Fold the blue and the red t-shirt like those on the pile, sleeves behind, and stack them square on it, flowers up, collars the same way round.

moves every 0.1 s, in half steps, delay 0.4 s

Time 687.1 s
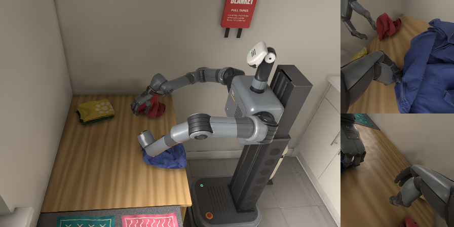C540 R473756554495600498410495457042t517517624i526576625m506575625r485576621e567724621 L484780506500600500517500401000t515461625i524447625m506447625r487453621e540674443

L493470484500492500500
L491476480500490500500
L488478475500488500500e509490476
L487480466500486500500
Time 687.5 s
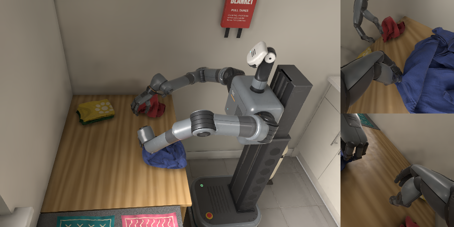C540 R473756554495600498410495457042t517517624i526576625m506575625r485576621e567724621 L483771505500600500520500402000t515461625i524447625m506447625r487453621e541668441

L486482460500486500500
L483484457500488500500e512498468
L480486452500488500500e512506464
L480488446500488500500e513508461
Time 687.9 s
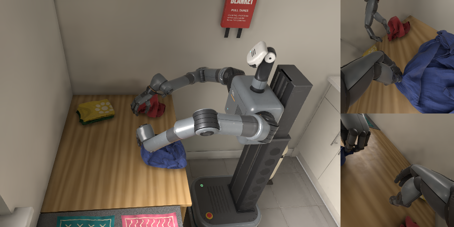C540 R473756554495600498410495457042t517517624i526576625m506575625r485576621e568724621 L481765501500600500527500404000t515460625i524447625m506447625r487453621e543664437

L479490444500488500500e515510460
L481492443500488500500e512514464
L481496449499490498500e511514471
L484498461500492500500
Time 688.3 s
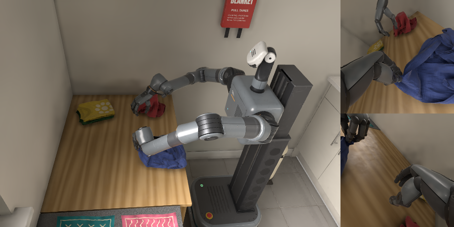C540 R473756554495600498410495457042t517517624i526576625m506575625r485576621e568724621 L477761491500600500536500407000t515460625i524447625m506447625r487453621e546663430

R500500500 L490500474500494500500
hold
L499500498
hold
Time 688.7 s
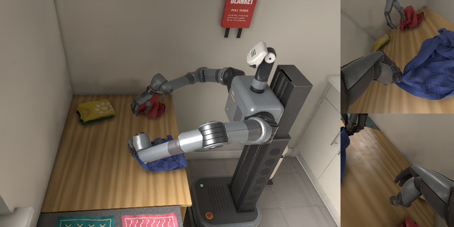C540 R473756554495600498410495457042t517517624i526576625m506575625r485576621e567724621 L473759479500600500544500410000t515460624i524447625m506447625r487453621e549666423

hold
hold
hold
hold
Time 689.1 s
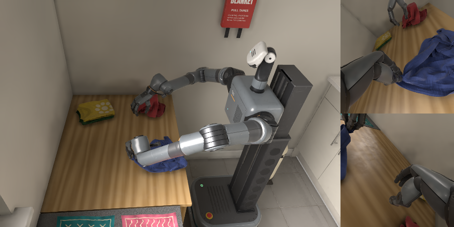C540 R473756554495600498410495457042t517517624i526576625m506575625r485576621e567724621 L472759475500600500547500412000t515460624i524447625m506447625r487453621e549667421

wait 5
L501500497
L500500500
L500500500
hold
hold
hold
hold
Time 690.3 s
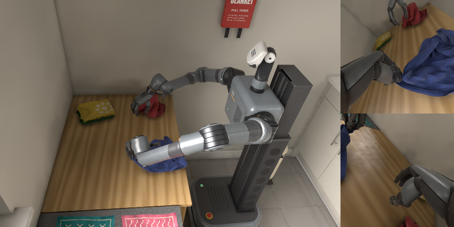C540 R473756554495600498410495457042t517517624i526576625m506575625r485576621e567724621 L472759475500600500547500411000t515460624i524447625m506447625r487453621e549667421

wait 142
L495492513503500503500
L493486527510498507500
L492482535510498508500
L492480535510498508500
L488476536510496508500
L488476536511494510500
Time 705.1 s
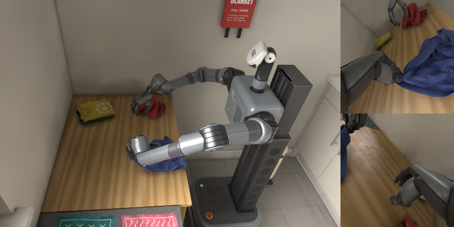C540 R473756554495600498410495457042t517517624i526576625m506575625r485576621e567724621 L471759477499600501547501412000t515460624i524447625m506447625r487453621e549667421

L488472536511496510500
L488468536514496511500
L489464538514494511500
L488462536514492511500
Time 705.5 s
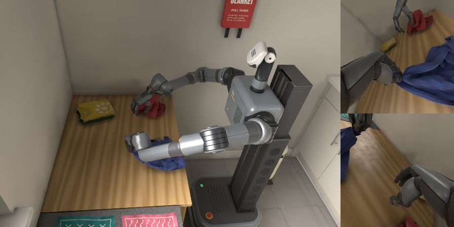C540 R473756554495600498410495457042t517517624i526576625m506575625r485576621e567724621 L469754485493599509548511413000t515460624i524447625m506447625r487453621e549668420

L486456537514492511500
L487454534514492511500
L488450532514492511500
L487448530514492511500
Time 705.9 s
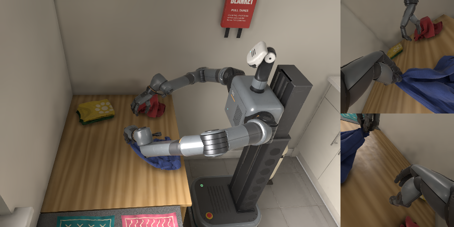C540 R473756554495600498410495457042t517517624i526576625m506575625r485576621e567724621 L466748493484597517550523416000t515460624i524447625m506447625r487453621e550671418

L488444527514490511500
L489440525514490511500
L489438518514488511500
L491436515513488509500
